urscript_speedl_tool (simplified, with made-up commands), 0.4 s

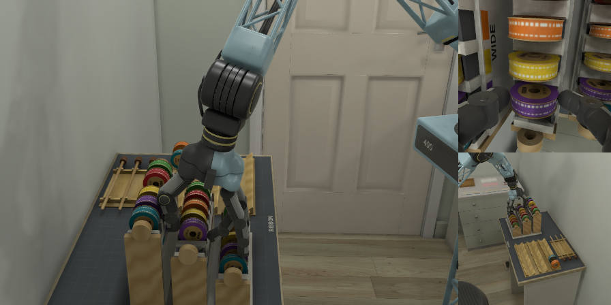R -62 582 868, -24 97 1, 97 24 -3, 51, tips 0 -39 176, 30 95 176, 0 36 178, -30 95 176. Base. Camera 727, 0 44 90, 100 0 0

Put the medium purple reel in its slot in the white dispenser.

speedl(in_tool([0.023, 0.000, -0.075, 0.00, 0.00, 0.00]), a=5)
rq_move(164)
set_thumb([0.000, 0.000, 0.000])
set_index([0.000, 0.024, -0.013])
set_middle([0.000, 0.000, 0.000])
set_ring([0.000, 0.026, -0.013])
set_base([0.000, 0.000, 0.000])
